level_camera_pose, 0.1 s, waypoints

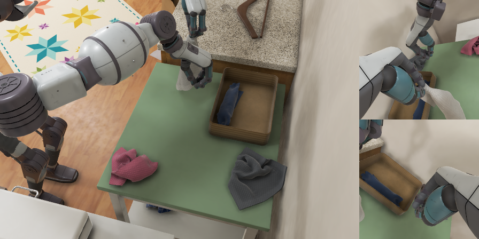R 51 815 871, 0 100 0, 99 0 -12, 0, tips 20 51 150, 32 64 154, 6 63 154. L 42 739 1048, 0 100 0, -37 0 93, 0, tips 23 -51 152, 31 -69 154, 7 -66 153. Camera 1079, 0 76 65, 100 1 0
R513704468500600500599500488000t500500500i500500500m500500500 L511685512500600500463500593000t500500500i500500500m500500500

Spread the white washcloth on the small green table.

Rt500497501i500502501m500501501 L510684512499600500474500596000t502479491i499516494m500504497
